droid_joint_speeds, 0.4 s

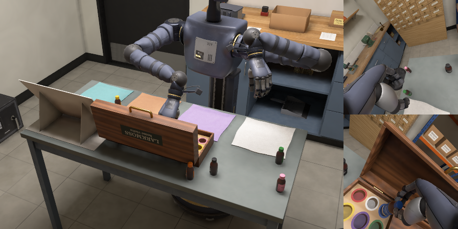R joints 87 5 -93 87 -129 77 -102, 561 104 938, 0 0 -100, 99 17 0, 12, tips 16 32 124, 25 58 125, 6 59 125, -10 43 56, -22 42 51. L joints 135 83 -101 137 81 -116 94, 360 378 1122, 0 0 -100, -65 -76 0, 36, tips 15 -22 125, 21 -73 125, 4 -73 125, -13 -73 122, -28 -74 110. Torso joints 670. Base. Camera 1613 859 1885, -67 -49 -56, -58 82 -1

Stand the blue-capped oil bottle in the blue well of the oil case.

[-0.01, 0.00, -0.01, -0.02, -0.01, -0.02, -0.01, 1.00, 0.000, 0.000, 0.000, 0.000, 0.000, 0.000, 0.000, 0.000, 0.000, 0.000, 0.000, 0.000, 0.000, 0.000, 0.000, 0.00, 0.00, 0.00, 0.00, 0.00, 0.00, 0.00, 0.62, 0.000, 0.000, 0.000, 0.000, 0.000, 0.000, 0.000, 0.000, 0.000, 0.000, 0.000, 0.000, 0.000, 0.000, 0.000, 0.000, 0.000, 0.000, 0.000]
